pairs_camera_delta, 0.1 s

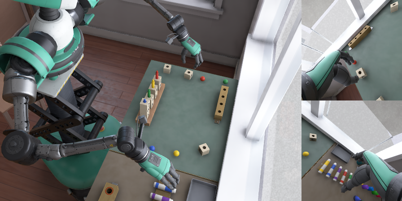R 28 252 1038, -1 63 77, 95 24 -18, 96, tips 15 -12 123, 21 106 124, 4 106 125, -13 107 122, -28 104 102. L 196 -185 1510, -1 63 78, -88 -38 29, 46, tips 15 -16 125, 24 -77 126, 7 -77 126, -10 -40 66, -22 -39 59. Base. Camera 1157, 1 -63 -78

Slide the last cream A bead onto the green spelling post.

R: position x=+0 y=+0 z=+0 thumb thumb_x=+0 thumb_y=+0 thumb_z=+0 | L: position x=+3 y=+14 z=+23 rotation rx=+0.0 ry=+0.5 rz=+0.2 grip=-1 thumb thumb_x=+0 thumb_y=+0 thumb_z=+0 index index_x=+0 index_y=+0 index_z=+0 ring ring_x=+0 ring_y=+0 ring_z=+0 little little_x=+0 little_y=+0 little_z=+0 | base forward=+0 left=+0 turn_left=+0.0
